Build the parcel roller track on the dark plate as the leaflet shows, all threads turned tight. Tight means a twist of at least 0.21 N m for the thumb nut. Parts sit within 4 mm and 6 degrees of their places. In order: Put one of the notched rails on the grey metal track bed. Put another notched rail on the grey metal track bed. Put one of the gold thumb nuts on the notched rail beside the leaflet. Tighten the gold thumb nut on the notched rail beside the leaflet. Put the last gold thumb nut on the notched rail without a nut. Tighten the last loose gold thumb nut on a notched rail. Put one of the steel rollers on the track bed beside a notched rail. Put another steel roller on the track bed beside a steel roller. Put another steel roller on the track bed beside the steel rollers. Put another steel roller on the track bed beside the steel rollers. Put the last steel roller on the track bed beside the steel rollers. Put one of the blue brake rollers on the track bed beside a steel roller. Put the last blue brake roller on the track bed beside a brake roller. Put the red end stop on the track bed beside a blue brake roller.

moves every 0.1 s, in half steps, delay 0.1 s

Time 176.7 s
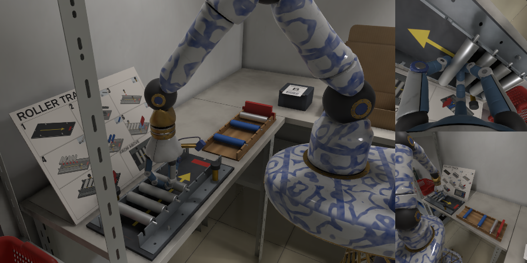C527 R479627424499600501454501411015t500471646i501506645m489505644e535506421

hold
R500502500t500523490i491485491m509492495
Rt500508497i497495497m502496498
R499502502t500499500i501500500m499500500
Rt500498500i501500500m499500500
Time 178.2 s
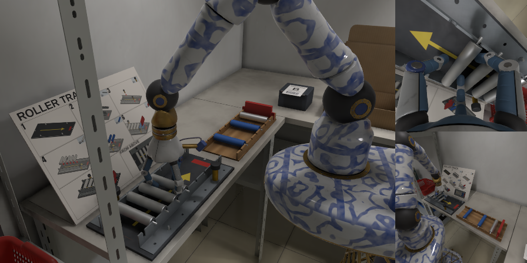C527 R480628426499600501454501411053t500466647i534518645m472515646e534506422

hold
Rm502501500
R500498500t500501500
R500486500m502501500
R502470501i499499500
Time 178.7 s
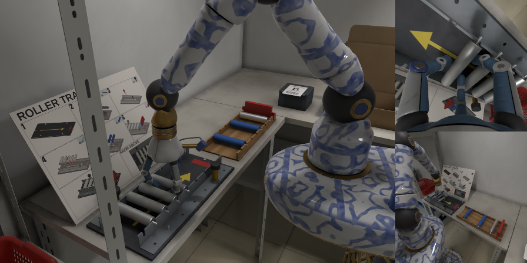C527 R480628426499600501454501411045t500470647i526516647m474515647e534506422

R505448507
R510436516m500499500
R525446540502500497500
R540468562505502497500
R551486578507502495500
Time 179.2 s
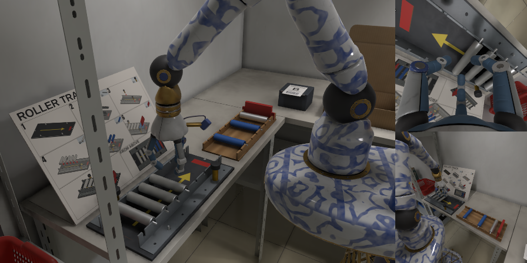C527 R484615432500600503454502411043t500470647i525515647m474515647e543499424

R559496590508502493500
R561500594509502495500
R561500594509502495500
R561500594509502495500e519492515
R561500594509502495500e516494515
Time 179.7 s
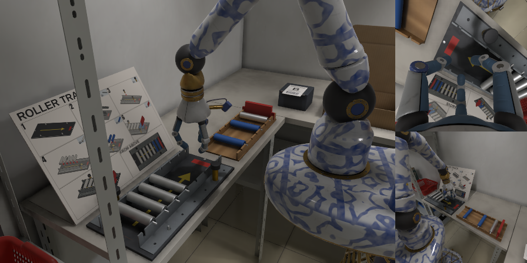C527 R500614456504599509453510412043t500470647i525515647m474515647e551495431

R562500592508502493500e515494520
R563500595508500493500e511496521
R561500594509500495500
R561500594509502495500
R561500594509502495500
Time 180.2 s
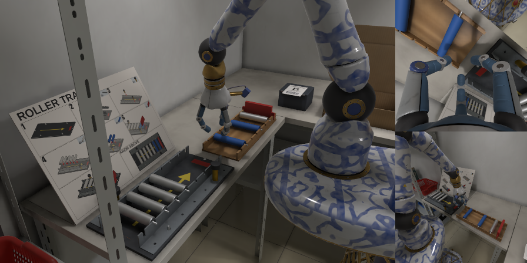C527 R517614481508598516452518414043t500470647i525515647m474515647e555494436

R561500594509502495500
R561500594509502495500
R561500594509502495500
R560500592509502495500
R560500592509502495500
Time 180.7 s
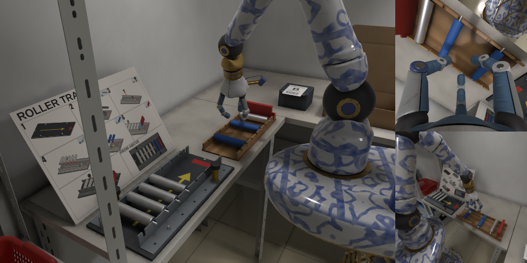C527 R534614507513597522452526416043t500470647i525515647m474515647e556495445

R559500590509502495500
R556504587508502496500
R545522569508500496500
R531538547505500497500
R514540524
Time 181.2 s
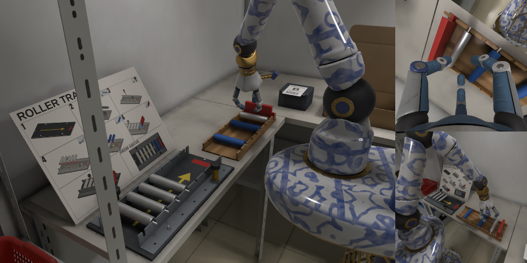C527 R549617529517594528452533419043t500470647i525515647m474515647e554499456

R504534508
R500518500
R498506499
hold
hold
hold
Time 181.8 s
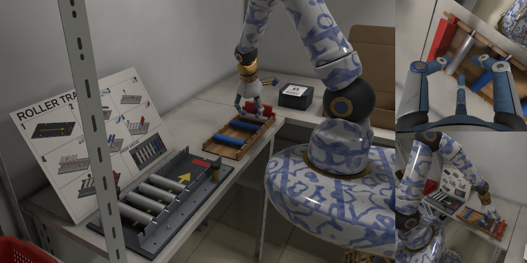C527 R550623531518594529452534419043t500470647i525515647m474515647e551503461

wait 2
R502510504
R505522507502500501500
R505528509
R507530511
R507528511
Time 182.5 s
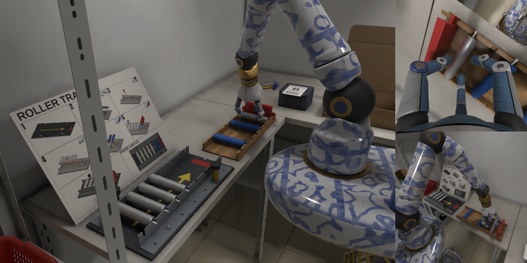C527 R551628532517594529452534419043t500470647i525515647m474515647e549505464

R505524507
R503512502
R502504501
R500500500
Rt500503500i498499500m502499500
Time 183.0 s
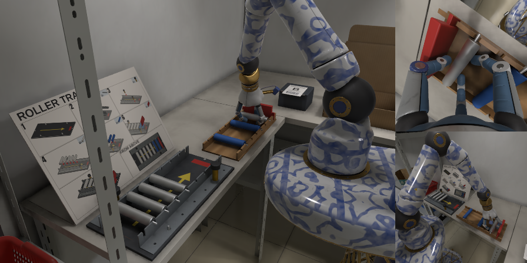C527 R552632534517594529452534419043t500470647i525515647m474515647e548508468

Rt500505500i496498500m504498500
Rt500505500
Rt500505500i496498500m504497500
Rt500500499i496497500m504497500
Ri496497500m504497500
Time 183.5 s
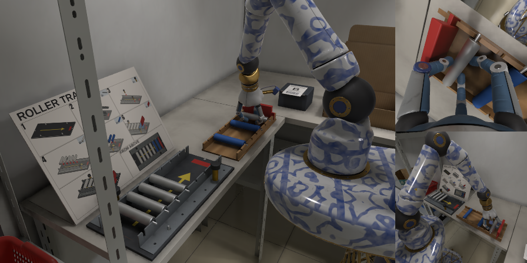C527 R552632534517594529452534419035t500475647i522513647m478513647e548508467

Ri495497500m505497500
Ri495497500m505497500
Rt500500501i495496499m505497499
Ri494496499m506496499
Ri494496499m506496499
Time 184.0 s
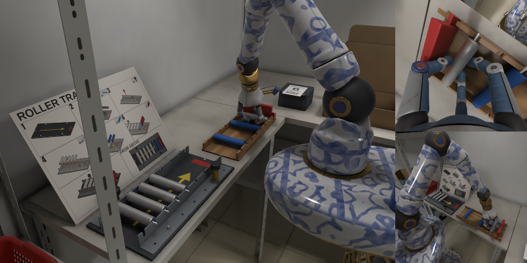C527 R552632533517594529452534419029t500472647i517511647m483511647e548508467

Rt500500499i495496499
Ri495495499m505495499
Ri495495499m505495499
Ri495495499m505495499
Ri494495499m506495499
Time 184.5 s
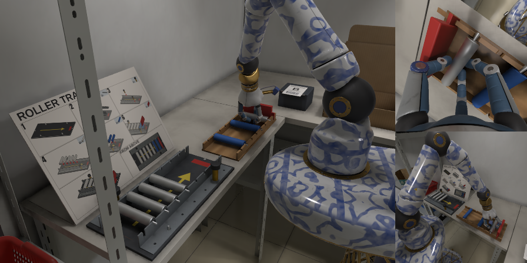C527 R551632533517594529452534419024t500471647i512509648m488509648e548508467

Ri494494499m506494499
Ri493494498m506494498
Ri493493498m507493498
Rt500509497i487490491m513490491
Rt500518493i478484482m523484482
